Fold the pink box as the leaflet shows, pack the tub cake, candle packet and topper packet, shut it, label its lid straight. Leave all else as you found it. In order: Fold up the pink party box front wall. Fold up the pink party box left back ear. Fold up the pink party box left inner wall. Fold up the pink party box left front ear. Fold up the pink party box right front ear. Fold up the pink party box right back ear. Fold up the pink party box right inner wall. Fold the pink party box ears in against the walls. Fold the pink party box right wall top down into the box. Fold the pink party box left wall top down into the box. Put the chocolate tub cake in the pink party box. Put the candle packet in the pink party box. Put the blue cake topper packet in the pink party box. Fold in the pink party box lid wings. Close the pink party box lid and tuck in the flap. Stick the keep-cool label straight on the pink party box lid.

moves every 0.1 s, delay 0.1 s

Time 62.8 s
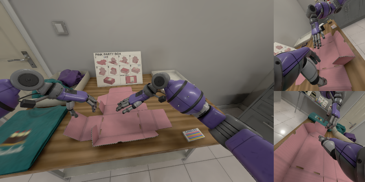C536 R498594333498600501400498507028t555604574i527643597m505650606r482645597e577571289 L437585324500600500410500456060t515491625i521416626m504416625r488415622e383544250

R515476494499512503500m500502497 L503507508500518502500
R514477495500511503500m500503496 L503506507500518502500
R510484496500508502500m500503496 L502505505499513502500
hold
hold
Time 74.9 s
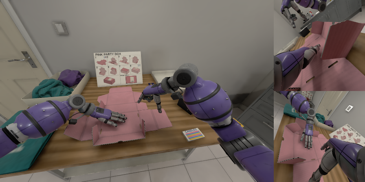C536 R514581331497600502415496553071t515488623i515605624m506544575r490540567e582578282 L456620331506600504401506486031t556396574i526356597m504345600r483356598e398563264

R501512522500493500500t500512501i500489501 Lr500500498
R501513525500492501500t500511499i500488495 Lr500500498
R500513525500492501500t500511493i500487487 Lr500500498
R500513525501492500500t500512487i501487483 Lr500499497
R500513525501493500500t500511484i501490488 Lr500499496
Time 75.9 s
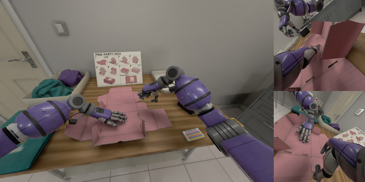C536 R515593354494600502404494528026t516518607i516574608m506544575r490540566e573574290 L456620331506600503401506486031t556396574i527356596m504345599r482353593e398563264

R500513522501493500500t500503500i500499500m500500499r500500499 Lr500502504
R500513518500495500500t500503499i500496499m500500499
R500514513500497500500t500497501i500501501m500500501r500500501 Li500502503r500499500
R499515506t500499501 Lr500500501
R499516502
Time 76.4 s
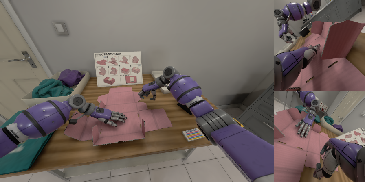C536 R515600364493600501402493517020t516522606i517571607m506544574r490540566e565569295 L456620331506600503401506486031t556396574i527357596m504344599r483355597e398563264

R500516501 Lr500500499
R499515502 Li500502503r499500500
R498515501 Lr500501501
R499515501 Lr499500500
R499515501 Lr500500499
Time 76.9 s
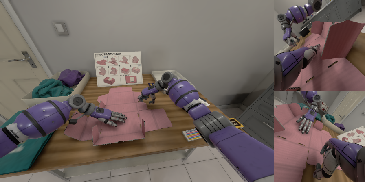C536 R515609364493600501402493517021t516522607i517572608m506544574r490540566e564572294 L456620331506600503401506486031t556396574i527356596m504344599r482354597e398563264

R499513501
Lr500500499
R500503502 Lr500501501
hold
Lm500531525
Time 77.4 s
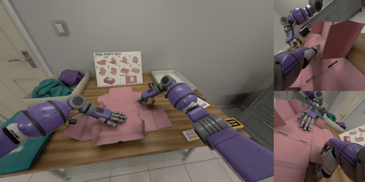C536 R514613364493600501402493517021t516522607i517572608m506544574r490540566e563573293 L456620331506600503401506486031t556396574i527356596m504344599r482355596e398563264

Lr500501501
hold
R500500501 Lr500501502
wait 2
Lr500500501
Lr500501501
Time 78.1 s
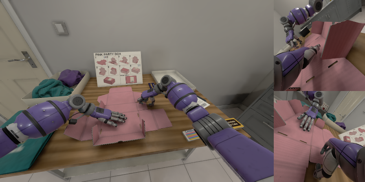C536 R514612364493600501402493517021t516522607i517572608m506544574r490540566e563573293 L456620331506600503401506485031t556396574i527356597m505344599r482355597e398563264

Li501503502m499531525r500503503
R500504502 Lr501505505
R499508501 Lr500500499
R499510501 Li500503503
R499511501 Lr500499498
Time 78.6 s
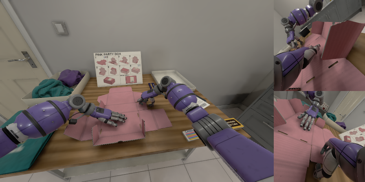C536 R514615364493600501402493517021t516522607i517572608m506544574r490540566e563574293 L456620331506600504401506485030t556396574i527357597m505345600r483356599e398563264

R496508501 Lr500500498
R494504500 Lr500500498
R492502500 Lr500500497
R492502500
Rt501499499 Lr500502499
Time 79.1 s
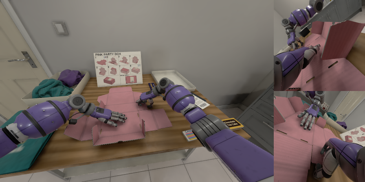C536 R512616364493600502402493517022t516521607i517572607m506544574r490540566e561574293 L456620331506600503401506485030t556396574i527357597m505345600r482356597e398563264

R496503501t501500499 Li499502503
Lr500501502
Rt501502499 Lr500500502
R497502500 Li500501502
R498499500501500505500t502502499 Lr500500501
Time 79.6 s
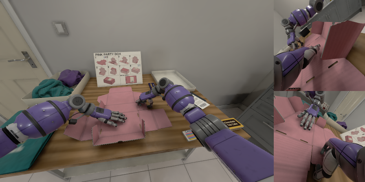C536 R511616364493600502402493517023t516520607i517572607m506544574r490540566e561574293 L456620331506600503401506485030t556396574i527357597m504345600r482356598e398563264

R498496501502500511500t502503499i499501500 Lr500501501
R498494501502500515500 Li500502503r500500501
R499494500502500518500t502503499 Li500503503
R499494500503500519500 Li500504504r500499500
R499494500503500518500t502504499i500499500 Li500501501r500499499
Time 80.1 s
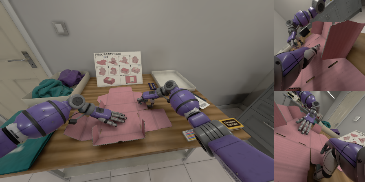C536 R511613364470595505406469516023t516520607i516573607m506544574r490540566e564578290 L456620331506600503401507486030t556396574i527357598m504345600r482355598e398563264

R498491500502500513500 Li500501500r500499498
R496488500501500508500t503504499 Li500501500r500499498
R490484500500500503500 Li500501500r500501500
R484480500499500499500t503504499 Li500501499r500499499
R478481499499500498500 Li500501499
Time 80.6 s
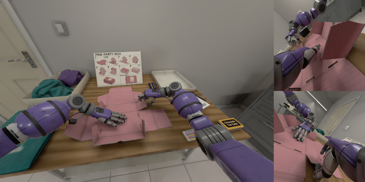C536 R508604363456589508412455515022t517521605i517572607m506544574r490540566e564580289 L456620331506600503401507486030t556396574i526357598m504345600r482356598e398563264

R474486499t502504500 Li500501498r500499498
R470492500 Lr500499497
R469499501t500501502 Li500503500r500500499
R466507503500500497500 Li501498497r500500499
R464510505499500494500t498497503 Li501500500r500499498
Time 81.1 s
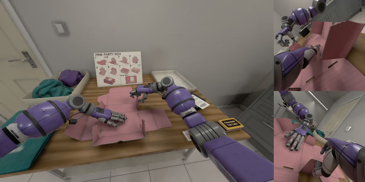C536 R496599363457590507411457515018t519525605i517572607m506544574r490540566e560579290 L456620331506600503401506485030t556396574i526358596m504345600r482355598e398563264

R466513504498500490500t498498501 Li500499500
R468520503498500487500t498498501
R474526502498500486500t499498500 Li500500502
R482526500498500487500 Lr499499497
R500505502500500494500t499499500 Lr499499497
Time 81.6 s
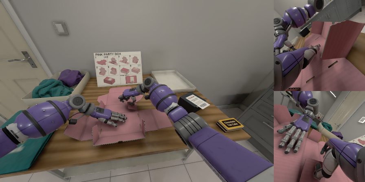C536 R480611363480598503404479516022t517521607i517572607m506544574r490540566e544573295 L456620331506600504401506486031t556396574i527356596m504345600r483355598e398563264

R520478505501500503500 Lr499498496
R537468507501501505500 Lr499498495
R542473507 Lr499497494
R538480507t501500499 L496512497i500501501r499497494
R527486506 L496504497r499497493
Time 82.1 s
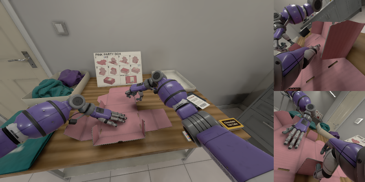C536 R495599366476597505404476517022t516521607i517572607m506544574r490540566e554572296 L456620331506600503401506486031t556396574i527356596m504345600r482354597e398563264

R519490504499499499500 L496496498i500501501r500497496e500486508
R512494503 L496488498r501501501
R508495502499500498500 L495483498m501526518r501503505
R508494501 L497480499i500499500m501522513
R515495497500500498500e514498498 L501481501m501512507
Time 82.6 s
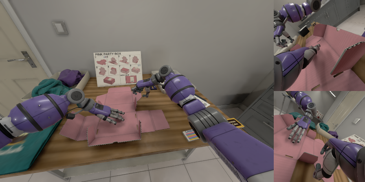C536 R504594367478598504404478516022t517521606i517572607m506544574r490540566e559568296 L455612330499600500401499485018t556396574i527357597m504369620r482353596e397558265

R524497490500499498500 L506485502m501493496r500501501
R535499482500498498500 L511492502m500478486
R541500477499498498500 L514498502m500480486
R544502474499498498500 L515501503m500487489
R546501473499498498500 L515501503m500490491
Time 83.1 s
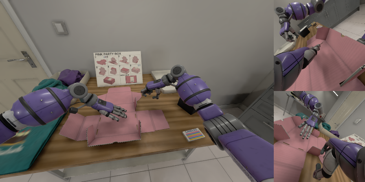C536 R523593357482598503403482514022t517521606i517572607m506544574r490540566e575572289 L461607331496600499401496486026t556396574i527356597m504354609r482355598e399556269

R546501473499498498500 L515501503m500492492
R544502474499497498500 L516502503
R540506476499497497500 L520503504
R531511480499498496500 L525503505e514500511
R516521488499499495500 L533504507e520500515
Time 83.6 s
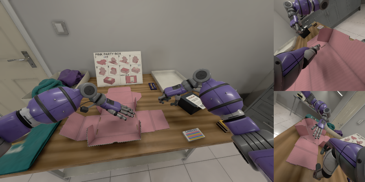C536 R544594344486599502401486510022t517521606i517572607m506544574r490540566e589574279 L470608332496600499401496485030t556396574i527356597m504346602r482355598e404557272

R501530496498500495500 L539506508e526503517
R495529499499500496500 L529512506e521506511
R496520500 L511517503
R497514499 L501520499
R498514499 L500521499
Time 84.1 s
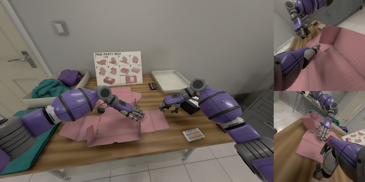C536 R545608342493600501401493510022t517521606i517572607m506544574r490540566e591578274 L483616335496600499401496485030t556396574i527356597m504346601r482355598e414560278

R498514500 L500521500
R498514500 L500522500m500503503
R499510500 L499520499i499503503m500504505
Li499503503m499505506r500503503
Lm499506508r500504505
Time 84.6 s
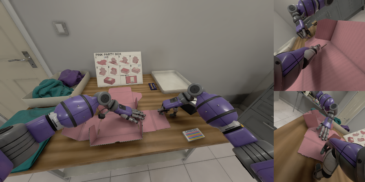C536 R544613342493600501401493510022t517521606i517572607m506544574r490540566e590580274 L483621336502600502401502485035t556396574i527353593m505340593r483352593e415564277

Li499505505m499507510r500505506
Li500504505m499508511
L499511498i500504504m499509512
R498502500 L499512498i500504505m499511514r500506507
R493505497500501500500 L499513498m499512515r500507508
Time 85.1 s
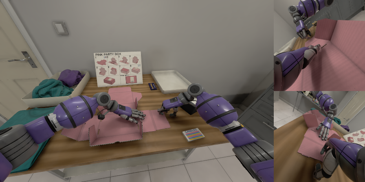C536 R544613342493600501401493510022t517521606i517572607m506544574r490540566e590580274 L483621336503600502401503485034t556396574i527353592m505340594r482352593e414565276

R489508496 L498515498i500505506m499514516r500508508
R491509498 Li499505506m499516517r500508508
R494508499 L498516498i499505507m499517518
R493505500 Li499506507m499515517r500508509
R491502500 Li499507508m499517518
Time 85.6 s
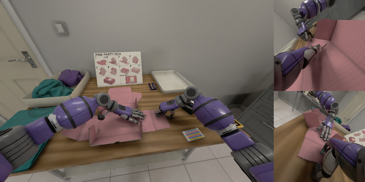C536 R539616340493600502401492511021t517521606i517571607m506544574r490540566e588583272 L484621336505600503401505486033t556396574i527355594m504342596r482354596e414566276

Rt500500501i500501501 Li500508509m499516517r500506507
R497502501499500500500i500502501 Lm499517518r500507508
R497503501t500502500i500501500 Lm499518518r500507508
Li499508508m499519519
R497502500500500502500t500503499 Lm499520519
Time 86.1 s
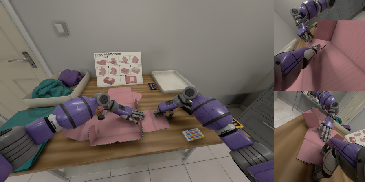C536 R538616340493600501401493511023t516520607i517573608m506544574r490540566e588583273 L484621337506600503401506486032t556396574i527356596m504343598r482355597e414566276

R497499500501500507500 Li500508508m500520519
R497496501501500512500 Lm500521519
R497494501501500515500t502504499 Lm500521519
R497493501501500516500t502505498 Lm499522520
R497492501502500517500
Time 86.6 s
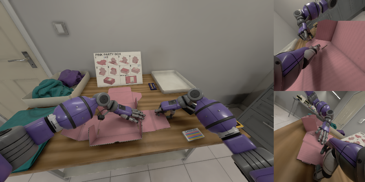C536 R538614340476597503404476511025t516519608i517573607m506544574r490540566e588585270 L484620337506600503401507486030t556396574i527357597m505345600r482356599e414566276

R496490500502500517500t502506498 Li499506507m499522520r500505505
R495488500501500514500t501507498 Lm499523520
R493485500501500511500t501507498
R490484500501500510500t501507498 Lm499523520r500504504
R487483500500500509500t501507499 Li499505506
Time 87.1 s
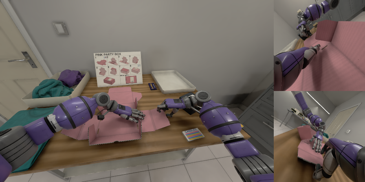C536 R536605340451587507413451510023t517520605i517573607m506544574r490540566e587588267 L484620337506600503401507486030t556396574i527358598m504345600r482357599e414566276

R484484499500499508500 Lm499524520r501503503
R484487499500499506500 Li500505505
R489495500500500503500t501504501 Lm500524521r501503503
Li500504504m500524521r501502502
Rt500500502 Lm500524521
